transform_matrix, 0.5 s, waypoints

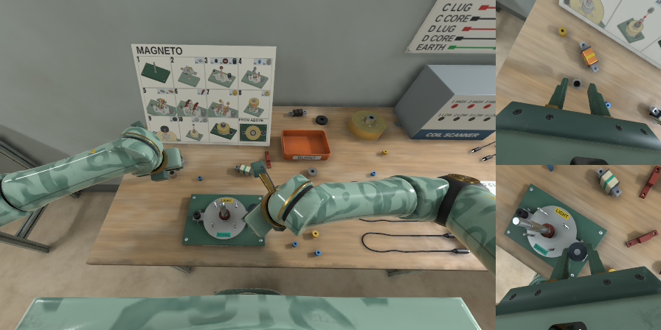R 328 -18 63, 30 29 -91, 69 -72 0, 30. L 467 233 51, 42 10 -90, 25 -97 0, 38. Base. Head 0 55. Camera 140 0 538, 57 0 -82, 0 -100 0
right matrix: 0.655 0.693 0.302 0.328 0.628 -0.721 0.293 -0.018 0.421 -0.002 -0.907 0.063; gripper: 0.030
left matrix: 0.874 0.248 0.418 0.467 0.225 -0.969 0.104 0.233 0.431 0.003 -0.903 0.051; gripper: 0.038
base: 0.000 0.000 0.000
head: 0.000 0.962

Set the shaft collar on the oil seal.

right matrix: 0.656 0.692 0.302 0.327 0.627 -0.722 0.292 -0.021 0.421 -0.002 -0.907 0.052; gripper: 0.000
left matrix: 0.874 0.248 0.419 0.469 0.225 -0.969 0.104 0.234 0.431 0.003 -0.902 0.022
